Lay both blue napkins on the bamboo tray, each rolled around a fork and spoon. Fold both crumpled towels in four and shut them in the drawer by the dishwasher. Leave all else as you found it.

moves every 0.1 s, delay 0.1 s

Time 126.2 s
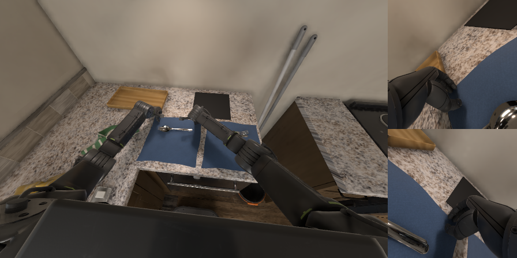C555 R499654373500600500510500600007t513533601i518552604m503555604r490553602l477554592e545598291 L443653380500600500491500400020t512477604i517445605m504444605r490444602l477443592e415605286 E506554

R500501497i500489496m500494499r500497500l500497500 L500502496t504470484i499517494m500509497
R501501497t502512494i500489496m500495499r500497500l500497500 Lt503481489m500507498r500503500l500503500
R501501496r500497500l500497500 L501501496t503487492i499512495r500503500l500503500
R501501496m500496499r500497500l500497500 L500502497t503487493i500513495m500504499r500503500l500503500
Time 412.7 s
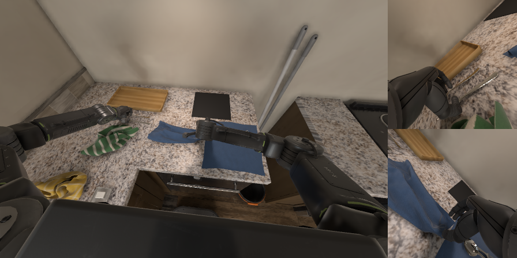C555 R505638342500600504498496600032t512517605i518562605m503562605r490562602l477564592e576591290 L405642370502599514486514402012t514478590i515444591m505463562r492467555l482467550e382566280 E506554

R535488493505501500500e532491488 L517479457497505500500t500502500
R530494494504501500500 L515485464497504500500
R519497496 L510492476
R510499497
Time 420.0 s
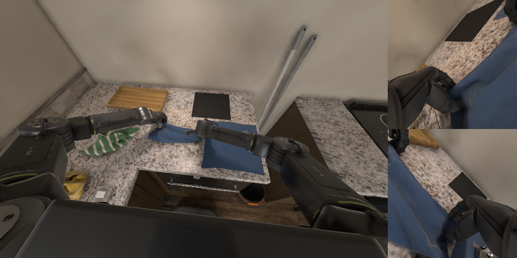C555 R505653353500600502507498600025t513521604i518559605m504559605r490560602l476561592e568594292 L451654368501600502463502407030t512482604i518440605m503440605r490439603l477437592e398575297 E506554

Rt500498500
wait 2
Rt499497501
Lm500499500
R501503499500500500500t500501500i500499500m500499500r500496500l501497500 Lt501501501i500501500m499500500r500503500l500503500
Rt501512497i500494499m500496499r500494500l501494500 L500503498t501492499i500505499m500503499r500507500l500507500
Rt502523493i500488497m500493498 Lt502480495i500511497m500506498
R501503499t503531487i499483495m500491497r500496500 L500503498t504469488i499517495m501509497
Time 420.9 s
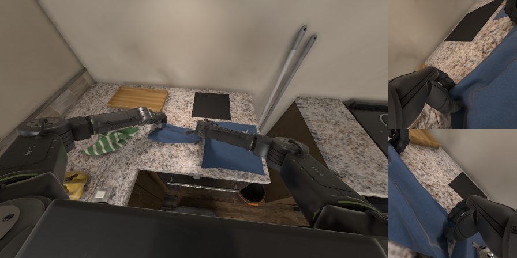C555 R505654353500600502507498600018t513526603i518556605m504556605r490555602l477557592e568594292 L451654368501600502463502407025t512479604i518443605m503441605r490443603l477442592e397575296 E506554

R500502498t503524488i499486495m500492497r500497500l500497500 L500503498t504470487i499516495m500509498r500503499l500503500
R500501497501500500500t502512494i500491497m500494499r500496500l500496500 Lt502483493m500507499r500504500l500503500
R501502497t502507498i500492498m500497500r500496500l500496500 L500502496501500500500t502487495i500511497m500505500r500505500l500504500
R501503497t501504499i500493498l500497500 L500503497t501490496i500511497r500505500l500505500
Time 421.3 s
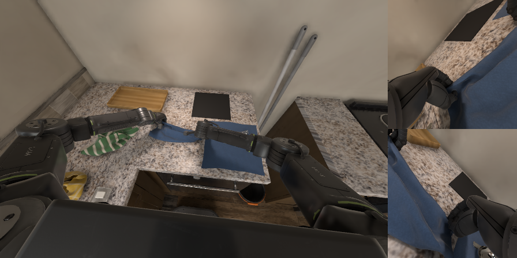C555 R505654353500600503507497600000t513541599i518550603m503549603r490551602l477552592e568594291 L451654368501600502464502407000t514461599i517450603m503450603r490448602l477446592e397575295 E506554

R500503497501500500500t501503500i499493499m500498500r500497500l500497500 L500504497t501494498i500510498m500504500r500505500l500505500
Rt500499501i500495499r500497500l500497500 Lt500498500i500507499m500503500
R501504497501500500500 L499504497500500500500t500499500r500503500l501503500
R501504497501500500500t500498501i500497499m500499500r500497500l500498500 L499504496501500500500t500501501i500505499r500503500l501503500
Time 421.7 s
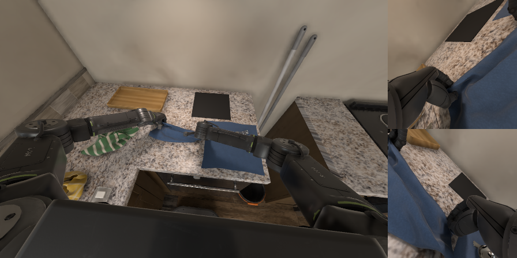C555 R505654353500600504507496600000t513540600i517548604m503548604r490547602l477549592e568594291 L451654368501600503464504407000t514462601i517451605m503451604r490453603l476451592e397576295 E506554

Rt501503499i500495499m500498500 L499505496t500499500i500506499
R501504497501500500500t501506498i499493499m500497500 L499505496501500500500i500505499
R501504497501500500500t502513493i499489496m500495498 L499504497501500500500t500492497i500508497m500503499
R501504497t503518491i499487495m501494498l500499500 L499504496501500500500t501486494i499511496m500505499
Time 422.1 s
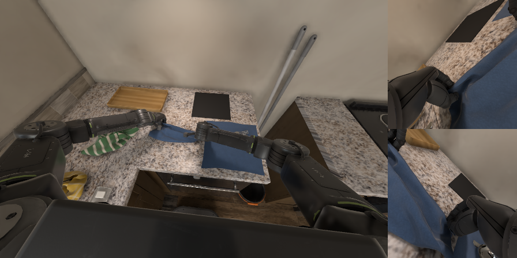C555 R505654352500600506507494600000t513540601i517547604m503547604r490545602l477547592e569595290 L450654367502600505464505407000t514464602i518452605m503452604r490455603l477454592e396576295 E506554

R501504497501500500500t503519489i499485493m501493497r500499500l500498500 L499504497501500500500t502479489i499515494m500507498
L499505496501500500500t503476486i499518492m501508497r500501500l500501500
R501503497501500499500t504517489i501485493m500494497r500498500l500498500 Lt503475485i499519491m501508496r500502500l500502500
Rt505518489i503484493m500494498 L499505497500500500500
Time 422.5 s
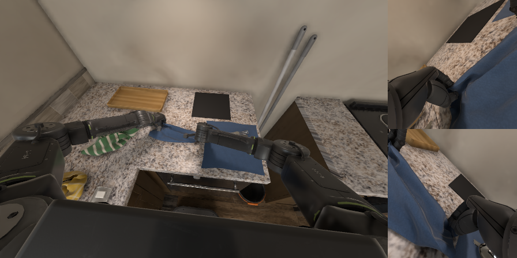C555 R505654352500600507507493600000t512544599i514547604m504544603r490544602l477545592e569595290 L450654367502600507464508407000t514462601i517452605m504454604r490456603l477454592e395577294 E506554

L499504498i500520491m500508496
R502504499 L499504498
Rt505518488i502482492r500499500 Lt503476485r500501500l500501500
Rt501488506i502501501m500502502r500498500l500497500 Lt502476485i498521491
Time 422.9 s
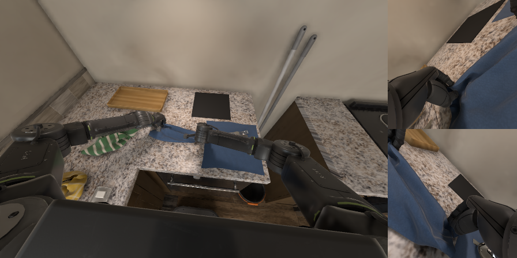C555 R505654352500600508507492599000t512545599i515547604m503543603r490543602l477544592e569595290 L450654367503600508464508407000t515461601i518451605m503456603r490457603l477456592e395577293 E506554

R500500500500500500500t501492506i502498501m500498502r500495500l500495500 L501500500500500500500m501506498
hold
Rt500497503i501495500m500496501 Lt502475485i498522490r500501500l500501500
Rt500500501i500494499m500496500 Lm500506497
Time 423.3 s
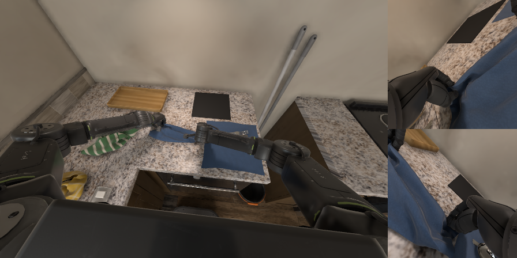C555 R505653352500600508507492599000t513540603i518547606m503541605r490538603l476540592e570595290 L450654366503600508464508407000t515461601i518451606m504458603r490458603l477457592e395577293 E506554

Rt500501501i500493499
Ri500492498 Lr500501499
Li498523490l500501500
R501499499499500500500t500491500i499500499m500508500r500509500l500509500 Lt503474484
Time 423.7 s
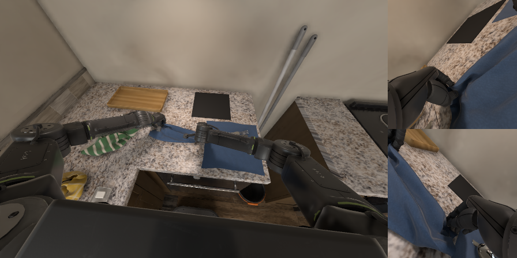C555 R505653351501600508507492599000t513540605i519546607m503539605r490538602l477539592e570595290 L450653366503600508464508407000t515461601i518451606m503458603r490460602l477458592e395577293 E506554

R501494499498500500500t500489499i499502499m500509499 Li498523489m501507497
R501487500496500501500t500491499i499498498m501506499r500506500l500505500 Lr500501500
R501481500496500501500t500490499i500504499m501506500r500507500l500505500 Li498524489l500501500
R501481499496500501500t500496501l500505500
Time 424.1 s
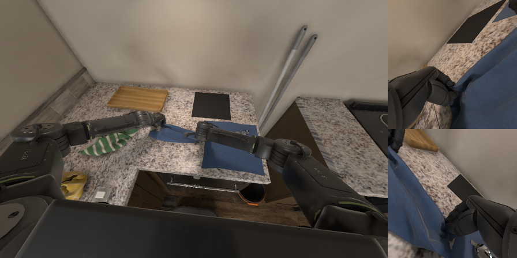C555 R505651351500600505507495600002t513531604i518545605m503547605r490546602l476547592e570594290 L450653366503600508464508407000t515461602i519451606m504458604r490460602l477459592e395577292 E506554

R501485499497500500500t500494501i500508501m500507501r500507500l500507500
R501488499498500500500t500496501i500507501m500506501r500507500l500506500 Lt503473483
R501491499t500494500i500507500m500507500r500507500l501506500 Lm500507496
R502493498499500500500t500497500m500503500r500504500l500505500
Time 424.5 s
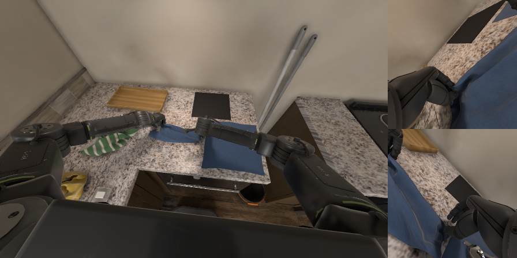C555 R505646351500600502507498600016t512525605i518553606m504554606r490554602l477554592e571592291 L450653366503600508464508407000t515461602i517451606m504458604r490461602l477459592e395577292 E506554

R502495497t500494500i500506500m500506500r500506500l500508500
R502496496t500497500i500503500m500503500r500503500l500505500
R502497496t500494500i500506500m500506500r500506500l500507500 Lr500501500
R502497496t500496500i500503500m500503500r500503500l500503500
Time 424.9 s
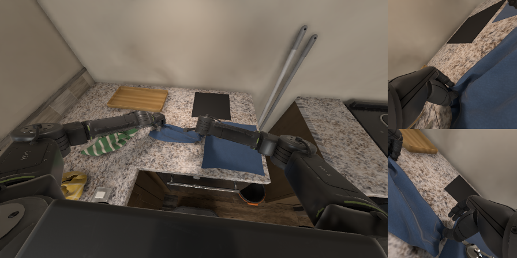C555 R506644350500600501507499600027t512520605i518559605m504559605r489560602l477562592e572591291 L450653366503600508464508407000t514461602i517451606m502459603r490461602l477459592e395577292 E506554

Rt500495500i500504500m500504500r500504500l500504500
R501499498
hold
hold
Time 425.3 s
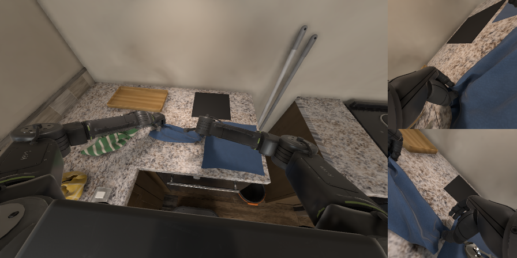C555 R506644350500600501507499600036t512515605i518564605m504564605r489564602l477566592e572591291 L450653366503600508464508407000t514461602i517451606m502459603r490462602l477459592e395577292 E506554

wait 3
Rt501504500i499499500m500499500r500498500l500497499
R500500500t501512498i499495499m500497499r500494500l500494499
Rt500505500i500495500m500495500r500495500l500498500
R500501501t500504500i500493500m500492500r500494500l500495500
R500502502501500500500t500501501i500497501m500496501r500494500l500495500
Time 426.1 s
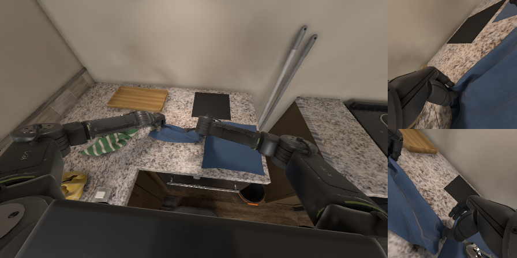C555 R506644350500600501507499600025t513522604i518559605m504560605r489559602l477562592e572591291 L450653366503600508464508407000t514461602i517451606m502459603r490462602l477459592e395577292 E506554

R500504502t500503500i500496500m500495500r500494500l500492500
R501505501t500504500i500495500m500494500r500494500
R501506500t500504500i500494500r500494500l500495500
R501506500i500495500m500494500l500495500
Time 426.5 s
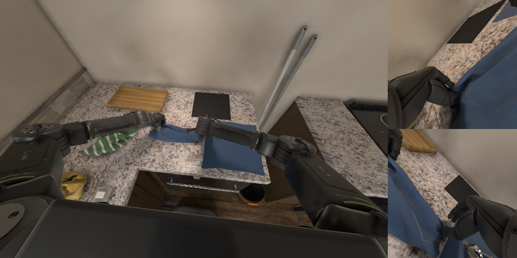C555 R506646351500600502507498600016t513525604i518554605m504553606r489552602l477554592e572592291 L450653366503600508464508407000t514461602i517451606m502459603r490462602l477459592e395577292 E506554

R500506500t500504500i500495500
R500507500t500504500
R500509500t500508498i500495499m500497499
R501511499t500501500i500499500m500499500e497501500
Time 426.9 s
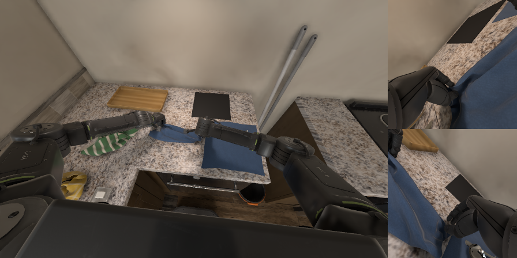C555 R506648351500600502507498600007t513529604i518548606m504549606r489549602l476550592e571593291 L450653366503600508464508407000t514461602i517451606m502459603r490462602l477459592e395577292 E506554

R501512499501500500500t499500500
R501510499
R500508499i500501500
R500505499
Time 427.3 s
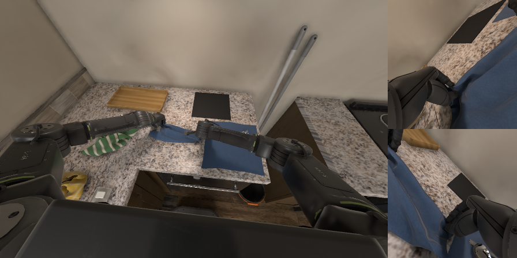C555 R506652351500600503507497600005t512531604i518547605m504548606r489549602l476550592e570594290 L450654366503600508464508407000t514461602i517451606m502459603r490462602l477459592e395577292 E506554

hold
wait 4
R501500499
R501501499
hold
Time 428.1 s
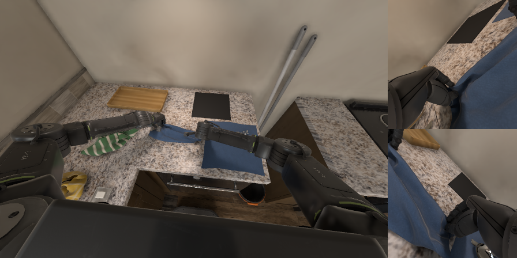C555 R506653351500600503507497600005t512530604i518548605m504548606r489549602l476550592e570594290 L450654366503600508464508407000t514461602i517451606m502459603r490462602l477459592e395577292 E506554

R501501499
hold
hold
R500500499
hold
Rt501500501
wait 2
R501500501t501500500
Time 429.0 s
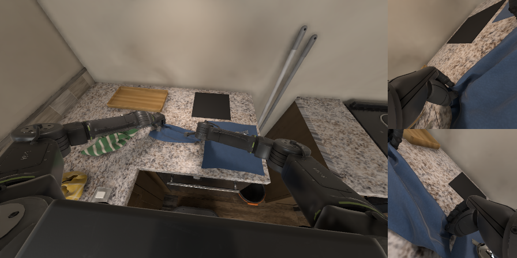C555 R506653351500600503507497600004t512531605i518548605m504548606r489549602l476550592e570594290 L450654366503600508464508407000t514461602i517451606m502459603r490462602l477459592e395577292 E506554

R501500503
R501500507
R501500511
R502500514
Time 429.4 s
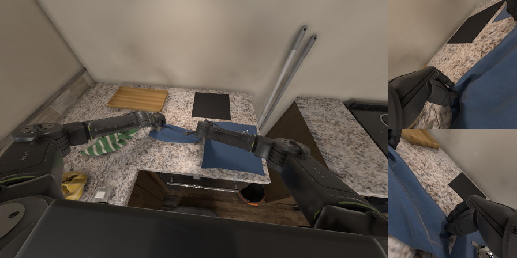C555 R506653353500600503507497600005t513531605i518548605m504548606r489549602l476550592e569594290 L450654366503600508464508407000t514461602i517451606m502459603r490462602l477459592e395577292 E506554

R502500515
R502500516
R502500516
R502500515
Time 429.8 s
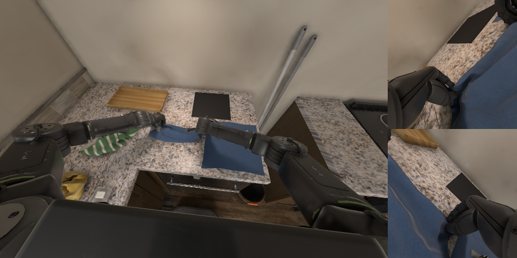C555 R506653358500600503507497600005t513531605i518548605m504548606r489549602l476550592e567593292 L450654366503600508464508407000t514461602i517451606m502459603r490462602l477459592e395577293 E506554

R502500514
R501500511
R501500509
hold
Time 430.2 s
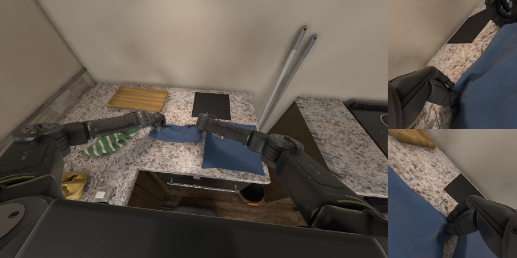C555 R506653363500600503507497600005t513531605i518548605m504548606r489549602l476550592e564592293 L450654366503600508464508407000t514461602i517451606m502459603r490462602l477459592e395577292 E506554

Rt500500499
R501500500
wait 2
Rt500500501
hold
R501498499t500499501i500501500m499502500r500501500l500501500
R501494499
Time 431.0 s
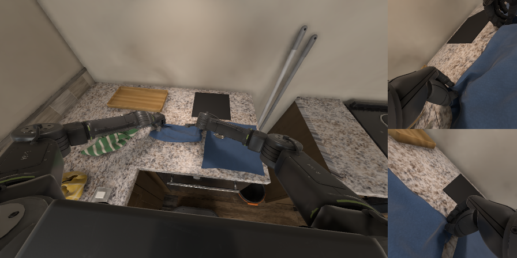C555 R507654364500600503507497600004t513531604i518548605m504547605r489549602l476550592e564592293 L450654366503600508464508407000t514461602i517451606m502459603r490462602l477459592e395577292 E506554

R500488499t499497500i500502500m500503500r500502500l500502500
R500485499t500496500i500503500m500503500r500503500l500503500
R500486499t500498500i500502500m500502500r500502500
R500490498t500496500i500505500m500504500r500505500l501505500
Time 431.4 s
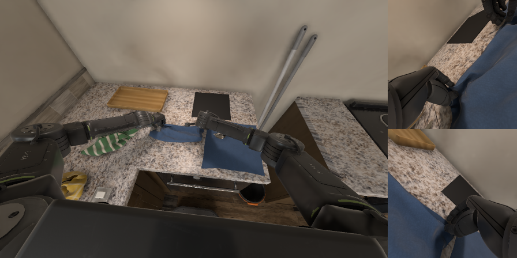C555 R506651364500600503507497600009t513528605i518550605m503550605r489550602l476552592e564591293 L450654366503600508464508407000t514461602i517451606m502459603r490462602l477459592e395577292 E506554

R500493497t500498500i500502500m500502500r500502500l501502500
R500495496499500500500t500494500i500506500m500506500r500506500l500506500
R499496495t500498500i500501500m500501500r500501500l500501500
R499497493t500494500i500506500m500506500r500506500l500506500
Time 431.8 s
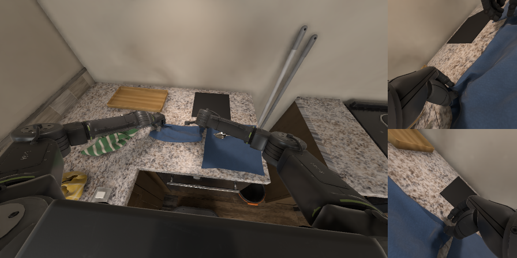C555 R506648363500600503507497600017t513525605i518554605m503554605r489554602l477556592e565591294 L450654366503600508464508407000t514461602i517451606m502459603r490462602l477459592e395577292 E506554

R498497492499500500500t500498500i500501500m500501500r500501500l500501500
R499498492t500493500i500507500m500507500r500507500l500507500
R499498492t500499500i500501500m500501500r500501500l500501500
R499499493t500494500i500506500m500506500r500506500l500506500
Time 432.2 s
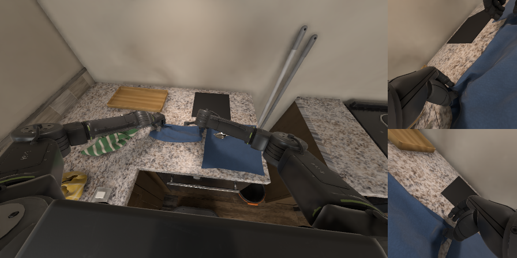C555 R506647361500600502507498600025t512520605i518558605m503558605r489559602l477560592e566591294 L450654366503600508464508407000t514461602i517451606m502459603r490462602l477459592e395577292 E506554

R500500494t500494500i500506500m500505500r500505500l500505500
R500500496499500500500
Ri500503500
hold
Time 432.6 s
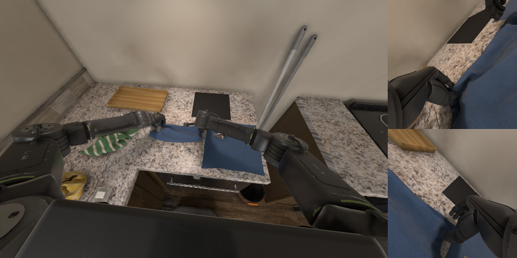C555 R505647359500600501507499600039t512514605i518565605m503565605r489565603l477567592e567591293 L450654366503600508464508407000t514461602i517451606m502459603r490462602l477459592e395577292 E506554

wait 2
R500500498t500502500i500498500m500499500r500499500l500499500
R499502497501500500500m500498500r500498500l500498500
R498504497t501506499
R498507497t500501500l500499500
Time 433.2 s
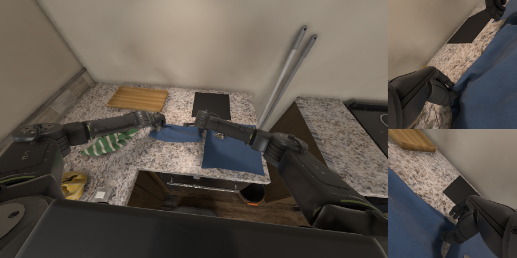C555 R505647359500600501507499600038t512514605i518565605m503565605r489565603l477567592e566591293 L450654366503600508464508407000t514461602i517451606m502459603r490462602l477459592e395577292 E506554

R499508498
R500509498
R501509499
R501509499
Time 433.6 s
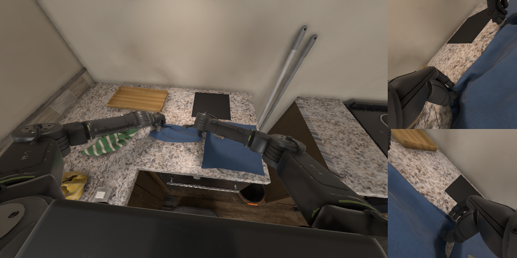C555 R504650359500600501507499600036t513515605i518564605m503563605r489564603l477566592e565592293 L450654366503600508464508407000t514461602i517451606m502459603r490462602l477459592e395577292 E506554

R501507499
R500505499
hold
hold
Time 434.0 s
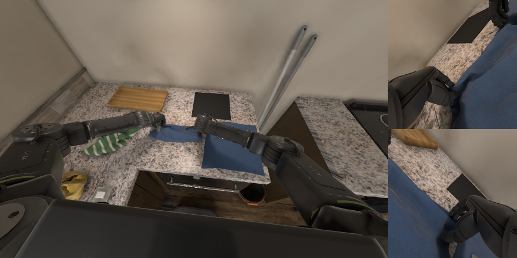C555 R504653358500600501507499600036t513515605i518564605m503563605r489564603l477566592e565594292 L450654366503600508464508407000t514461602i517451606m502459603r490462602l477459592e395577292 E506554

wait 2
R501500499
R501501499
R501502499
R501503499
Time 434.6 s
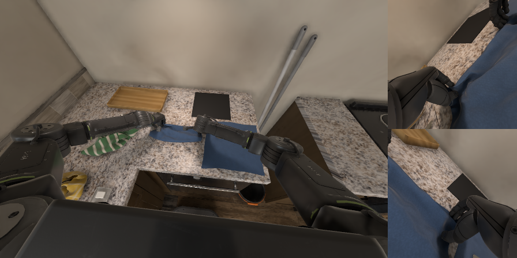C555 R504653359500600501507499600036t513515605i518564605m503563605r489564603l477566592e564594292 L450654366503600508464508407000t514461602i517451606m502459603r490462602l477459592e395577292 E506554

R501504499
hold
L500501499
hold
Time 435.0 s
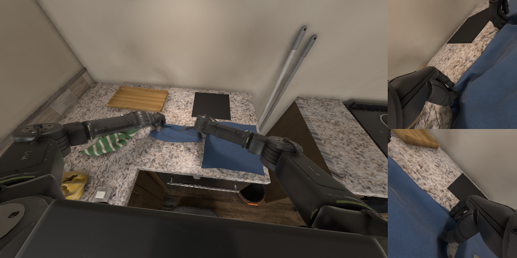C555 R504654359500600501507499600036t512515605i518564605m503563605r489564603l477566592e564594292 L450654366503600508464508407000t514461602i517451607m502459603r490462602l477459592e395577293 E506554

hold
R501503499
Rt501500500m501501500
hold
hold
Rt501501500
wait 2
L500501499
hold
Rt501505500i500498500m500499500r500495500l500495500
Rt501513498i500493499m500497499
Rt502521495i500489498m500494499r500495500l500495500
R501503500t502519495i500490498m500494499r500496500l500497500
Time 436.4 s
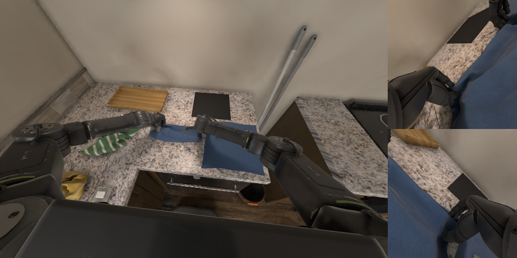C555 R504654359500600501507499600032t513518604i518562605m504563605r489560603l477562592e564594292 L450654366503600508464508407000t514461602i517451607m502459603r490462602l477459592e395577293 E506554

R501503499t501510498m500495500r500496500l500496500
Rt499486504i500507502m499503502r500503500l500503500
R501502499t498484504m499503502r500503500l500503500
R501503499i500510502m499504502
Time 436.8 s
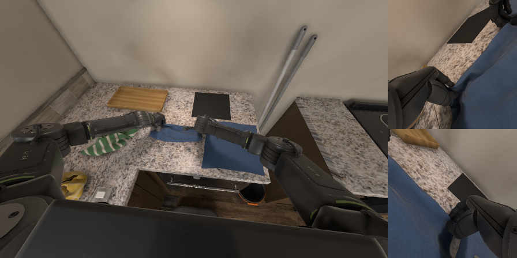C555 R504654359500600502507498600010t514532602i518553604m504557604r489557603l476559592e564594292 L450654366503600508464508407000t514461602i517451607m502459603r490462602l477459592e395577292 E506554

Ri500505501m500501501r500499500l500499500
R502504500500500500500t500496501m500501501
Rt500502500i500499500m501500500r500495500l500495500
Rt501515496i500492498m500497499l501495500
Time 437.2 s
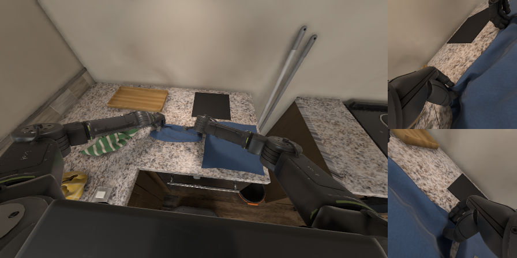C555 R504654360500600502507498600025t513521604i517560605m503558605r489559603l476561592e564594292 L450654366503600508464508407000t514461602i517451607m502459603r490462602l477459592e395577293 E506554

R502503499500500500500t503527490i500485496m500493498
Rt504531485i499482494m500491497r500498500
R501502499501500500500t503522489i499487496m500492498r500497500l500498500
R501502499t502514493i499489496r500496500l500497500
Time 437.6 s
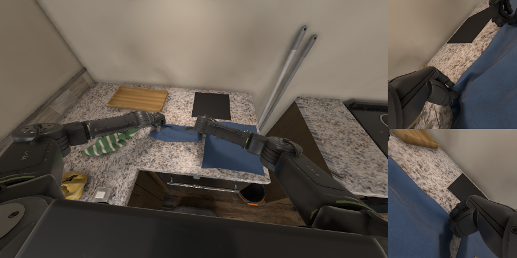C555 R504654359500600502507498600000t514541598i517550603m503551603r489554603l477556592e564594292 L450654366503600508464508407000t514461602i517451606m502459603r490462602l477459592e395577292 E506554

Rt503515493i500487496m500496499r500496500l500496500
R501503500501500500500t502513494r500496500l500496500
Rm500496500l500496500
R501504500501500500500t502511495i500488496r500497500
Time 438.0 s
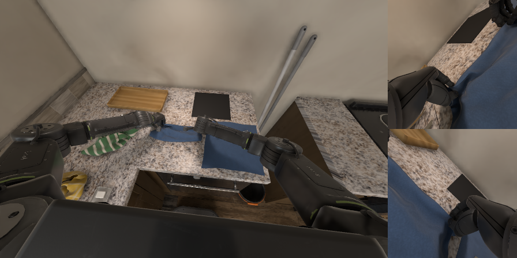C555 R504654360500600504507496600000t514542599i517551604m503549603r489550603l477551592e564594292 L450654366503600508464508407000t514461602i517451607m502459603r490462602l477459592e395577293 E506554

R501504499501500500500i500487496m501496499l500498500
R501503499502500500500t502510495i500488496r500498499l500498500
Rt502516491i499484494m501494498
R501504499501500500500r500499500
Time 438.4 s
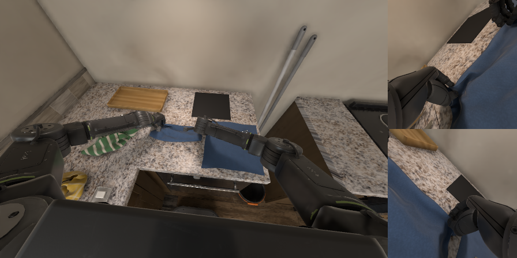C555 R504654360500600506507494600000t514542599i518550604m504548603r489547602l477549592e564595292 L450654367503600508464508407000t514461602i517451607m502459603r490462602l477459592e395577293 E506554

Rt502518489i499483493
R501503500501500499500t503519488i499482493m500494497r500499500l500499500
Rt503520488m500493497
Rr500499500l500499500
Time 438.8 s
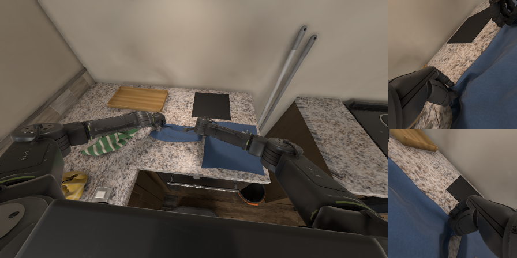C555 R504654360500600507506493600000t514542599i517550605m504546604r489546602l477548592e565595291 L450654367503600508464508407000t514461602i517451607m502459603r490462602l477459592e395577293 E506554

R502503500500501500500i501481492r500498500l500499500
Rt504521487m500493497l500499500
hold
hold
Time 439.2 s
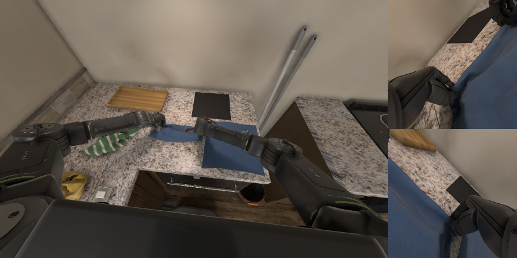C555 R504654360500600508507492599000t511542600i513550605m503547604r489544602l477546592e564595291 L450654366503600508464508407000t514461602i517451607m502459603r490462602l477459592e395577293 E506554

Rl500499500
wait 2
R501497499 L500496499
R501489499 L500489499
R500477499500500500500 L500479499
R499466497501499500500 L499469498501499500500
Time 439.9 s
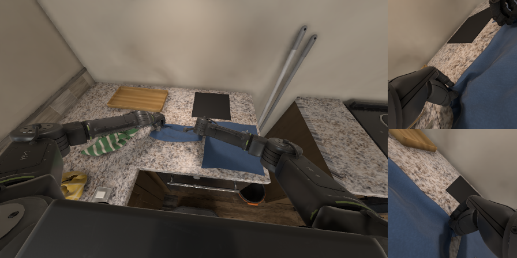C555 R504653360500600507507493599000t511542600i514550605m502547604r489544602l477545592e565595291 L450653366503600507464508407000t514461602i517451607m502459603r490462602l477459592e394576292 E506554

R498460494503499500500 L497463495503498499500
R497459493505498500500 L495460492505496498500
R497459492507498499500e510488505 L493460490507495498500
R495460491509498499500e509488505 L492460489508494497500
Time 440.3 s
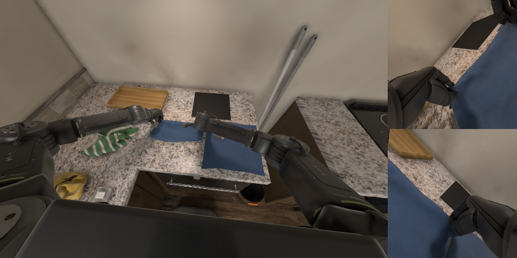C555 R504641359500599510506490599000t511542600i514550605m502547604r489544602l477545592e568592292 L449642365503599510466511407000t514461602i517451607m502459603r490462602l477459592e390572289 E506554

R496460491510498499500e509488505 L492460489510494497500
R496460491511498500500 L492459490510494496500
R497460493511498499500 L494459492511495497500
R497460495511498499500e507474511 L495459494510496497500
